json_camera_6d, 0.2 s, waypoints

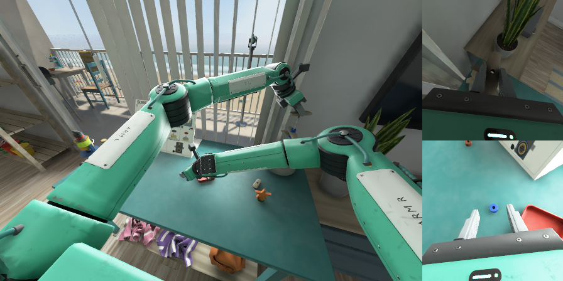R -119 146 681, -56 27 79, 63 -48 61, 52. L 372 -122 588, 71 51 48, 9 60 -79, 23. Base. Head 17 36. Camera 600, -1 -79 -61
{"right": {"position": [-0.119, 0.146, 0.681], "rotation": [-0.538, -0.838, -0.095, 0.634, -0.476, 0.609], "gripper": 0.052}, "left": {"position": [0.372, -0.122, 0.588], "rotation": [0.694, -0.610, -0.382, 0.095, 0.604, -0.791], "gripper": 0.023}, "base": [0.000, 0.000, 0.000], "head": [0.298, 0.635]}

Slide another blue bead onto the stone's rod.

{"right": {"position": [-0.119, 0.147, 0.680], "rotation": [-0.540, -0.837, -0.094, 0.633, -0.477, 0.609], "gripper": 0.052}, "left": {"position": [0.372, -0.120, 0.590], "rotation": [0.695, -0.608, -0.384, 0.093, 0.605, -0.791], "gripper": 0.001}, "base": [0.000, 0.000, 0.000], "head": [0.298, 0.635]}
